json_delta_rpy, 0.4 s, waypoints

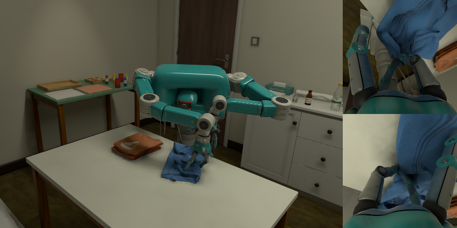R 469 38 20, -5 -7 -100, -68 -73 9, 10, tips 0 -10 124, 96 0 108, 0 13 124, -96 0 108. L 308 61 73, -6 -33 -94, 89 -44 9, 0, tips 0 4 123, 76 0 121, 0 -8 121, -85 0 118. Base. Camera 1594 -90 655, -94 -1 -33, -2 100 3

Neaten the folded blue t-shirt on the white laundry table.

{"right": {"position": {"x": 0.3, "y": 0.3, "z": -0.1}, "grip": 0.00, "thumb": {"thumb_x": 0.0, "thumb_y": 8.3, "thumb_z": -0.3}, "index": {"index_x": 0.3, "index_y": 0.0, "index_z": -0.5}, "middle": {"middle_x": 0.0, "middle_y": -8.3, "middle_z": -1.1}, "ring": {"ring_x": -0.3, "ring_y": 0.0, "ring_z": -0.3}}, "left": {"thumb": {"thumb_x": 0.0, "thumb_y": -22.6, "thumb_z": -17.0}, "index": {"index_x": -0.3, "index_y": 0.0, "index_z": 0.1}, "middle": {"middle_x": 0.0, "middle_y": 26.9, "middle_z": -21.4}, "ring": {"ring_x": -0.7, "ring_y": 0.0, "ring_z": -0.4}}}
